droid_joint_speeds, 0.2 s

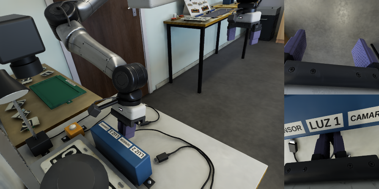R joints 21 72 -42 84 -123 72 -77, 410 -622 49, 0 -28 -96, -100 1 0, 12. L joints 70 14 -84 96 70 -89 155, 478 -24 172, 3 -5 -100, -96 27 -4, 94. Torso joints 403. Camera 770 -836 434, -65 54 -53, 69 72 -12

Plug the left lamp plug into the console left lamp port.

[-0.03, -0.03, -0.03, 0.22, -0.08, 0.07, 0.23, 1.00, 0.00, 0.05, -0.01, 0.05, 0.00, -0.01, 0.00, 0.00, 0.001]
